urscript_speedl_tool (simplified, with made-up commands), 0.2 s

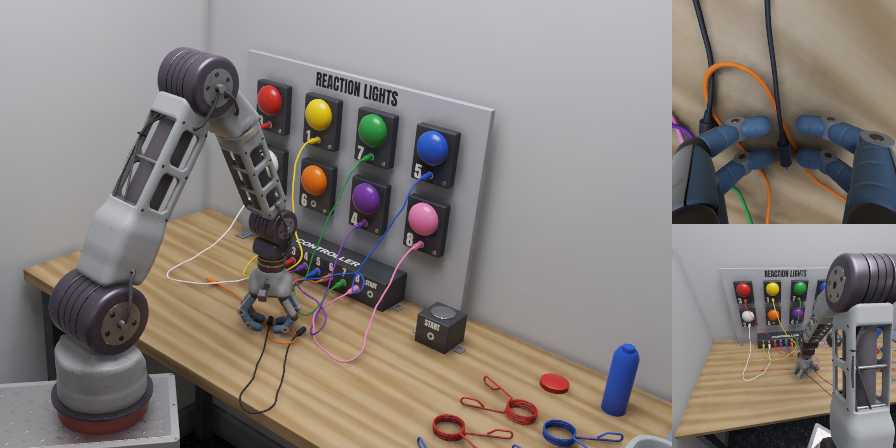R -80 895 1509, 1 100 1, -99 1 12, 22, tips 19 -19 131, 18 19 131, -18 20 129, -18 -19 131. Base. Camera 893, 3 39 92, 100 -8 0

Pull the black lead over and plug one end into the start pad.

speedl(in_tool([0.001, 0.000, 0.002, 0.00, 0.00, 0.00]), a=5)
rq_move(210)
set_thumb([0.000, 0.000, 0.000])
set_index([0.000, 0.000, 0.000])
set_middle([0.000, 0.000, 0.000])
set_ring([0.000, 0.000, 0.000])
set_base([0.000, 0.000, 0.00])
